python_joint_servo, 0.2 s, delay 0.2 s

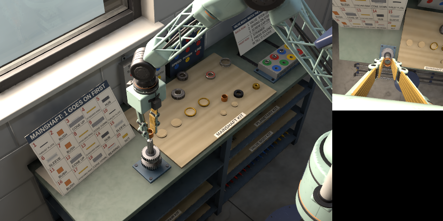R joints -39 34 105 0 41 39, 609 468 250, 0 0 -100, 0 -100 0, 29. Torso joints 153. Camera -238 1136 1531, 50 -45 -74, -68 -73 -2
arm.servo_j([-0.680, 0.596, 1.830, 0.000, 0.715, 0.681])
arm.gripper.move(0.029)
torso.move(0.153)

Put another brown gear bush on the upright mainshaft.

arm.servo_j([-0.680, 0.617, 1.842, 0.000, 0.682, 0.682])
arm.gripper.move(0.020)
